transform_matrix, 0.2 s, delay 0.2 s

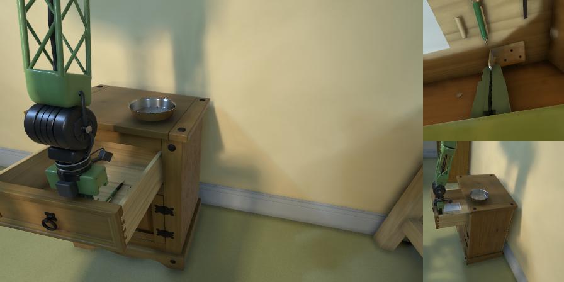R 597 -10 512, 0 0 -100, 3 -100 0, 1. Base. Camera 278 -343 944, 87 10 -48, 16 -98 8
matrix: 1.000 0.027 -0.003 0.597 0.027 -1.000 0.001 -0.010 -0.003 -0.001 -1.000 0.512; gripper: 0.001
base: 0.000 0.000 0.000

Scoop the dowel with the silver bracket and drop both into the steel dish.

matrix: 0.999 -0.043 -0.001 0.607 -0.043 -0.999 0.010 -0.004 -0.001 -0.010 -1.000 0.528; gripper: 0.000
